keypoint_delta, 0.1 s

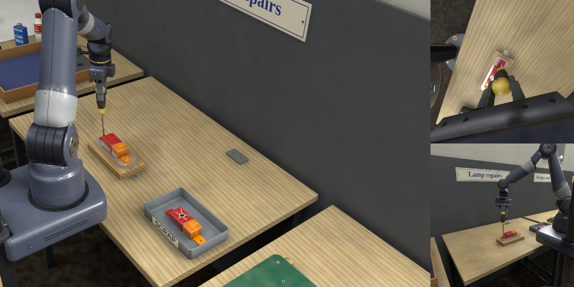R -313 907 1540, 0 100 1, 8 -1 100, 31. Base. Camera 1136, 4 57 82, 100 -8 0

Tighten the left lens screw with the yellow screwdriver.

R499503499483499516521499483 B500500500
